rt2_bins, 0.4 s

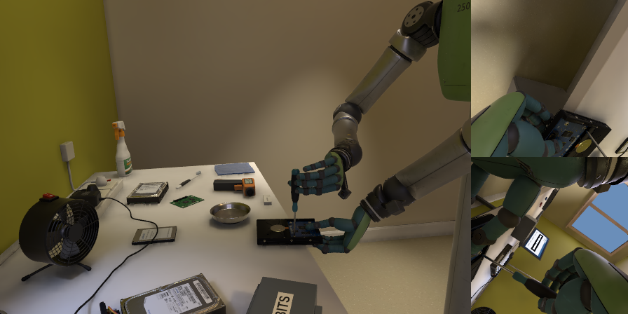R 571 -9 136, 100 0 -8, 1 100 1, 13, tips 13 30 126, 21 58 124, 4 58 123, -12 66 122, -27 70 109. L 527 -24 4, 84 -54 -6, -4 -18 98, 10, tips 16 -30 126, 22 -57 124, 4 -54 121, -12 -53 120, -28 -62 109. Camera 878 607 373, -25 -94 -24, -96 27 -4

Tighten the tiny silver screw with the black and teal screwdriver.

0 127 128 127 128 127 122 255 128 128 128 128 128 128 128 128 128 128 128 128 128 128 128 128 128 128 128 128 128 255 128 128 128 128 128 128 128 128 128 128 128 128 128 128 128
